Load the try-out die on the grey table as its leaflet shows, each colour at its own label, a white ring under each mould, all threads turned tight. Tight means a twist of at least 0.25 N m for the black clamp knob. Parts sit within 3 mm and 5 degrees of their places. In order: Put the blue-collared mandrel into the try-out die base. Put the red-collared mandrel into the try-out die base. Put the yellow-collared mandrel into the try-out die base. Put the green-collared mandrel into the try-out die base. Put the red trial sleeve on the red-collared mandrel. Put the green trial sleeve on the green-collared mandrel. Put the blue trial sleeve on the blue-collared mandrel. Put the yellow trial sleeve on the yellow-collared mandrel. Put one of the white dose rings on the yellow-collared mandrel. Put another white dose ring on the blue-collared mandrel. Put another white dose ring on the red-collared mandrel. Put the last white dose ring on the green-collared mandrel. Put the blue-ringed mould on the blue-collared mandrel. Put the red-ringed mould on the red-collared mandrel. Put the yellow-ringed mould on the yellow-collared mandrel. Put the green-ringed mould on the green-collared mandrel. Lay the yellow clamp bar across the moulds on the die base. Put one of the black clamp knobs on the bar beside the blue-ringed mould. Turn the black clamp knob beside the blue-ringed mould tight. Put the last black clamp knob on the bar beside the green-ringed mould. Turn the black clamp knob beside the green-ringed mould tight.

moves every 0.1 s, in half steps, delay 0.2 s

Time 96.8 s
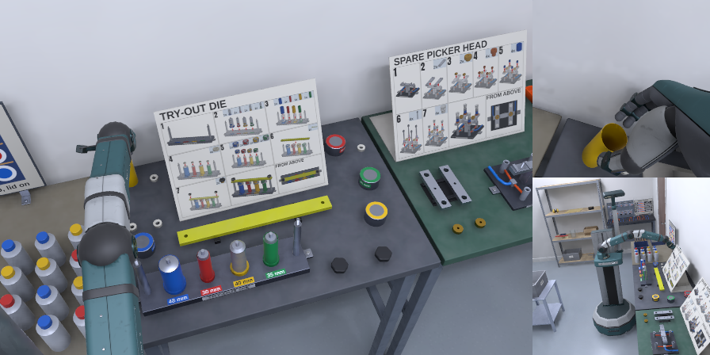C550 R399768487483598500504500600049t515515625i521578626m504579625e427698373

Rt500499500i500499500
hold
R500498500t500505500i500494500m500494500
Rt500505500m500490500
Rt500505500i500494500m500495500
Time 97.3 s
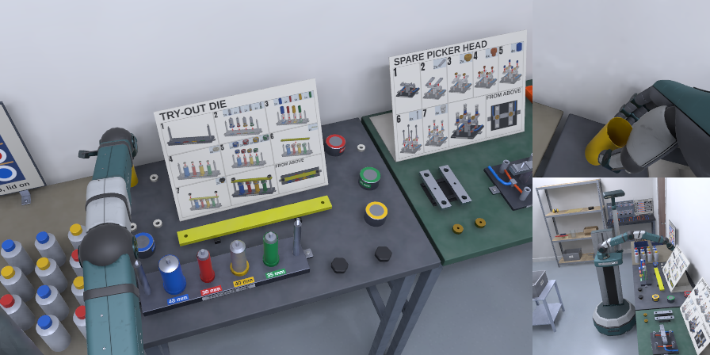C550 R399771487483598500504500600044t515517625i521576626m504577625e427699373

Rt500500499i500499500m500498500
Rt500505499i500496499m500500499
Rt500510498i500494498m500498499
R501498498t501513498i500492498m500497499
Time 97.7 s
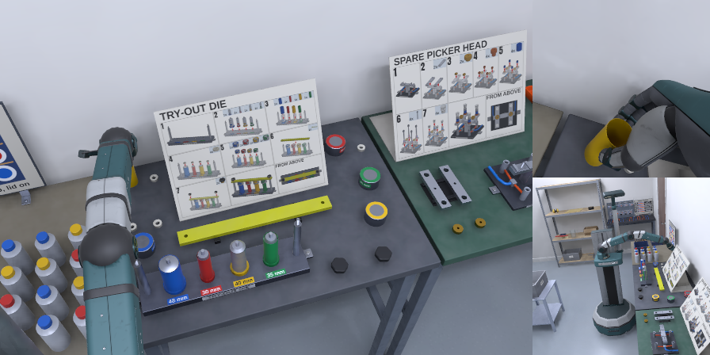C550 R399771487483598500504500600037t515519625i521572626m504571626e427700373

R506486492t501512498
R514472483500502500500
R527456465500504500500
R541446448500504500500
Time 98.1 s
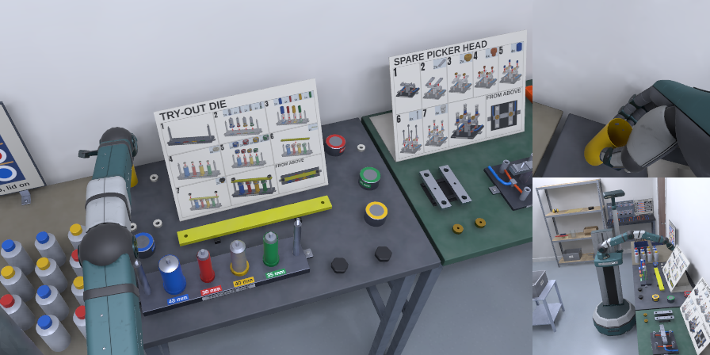C550 R400770487483599500504500600035t515521624i521571625m504571625e427698373

R551442433500506500500
R554442425500506500500
R554444423498506499500
R552446421497508500500
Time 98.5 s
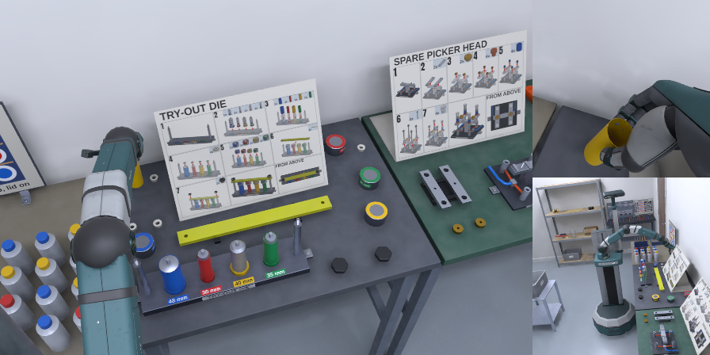C550 R408760476482598502508500600035t515521624i521571625m504571625e431680364

R551446423497508500500
R555446424498508499500
R558448423498508499500
R562450424498510499500
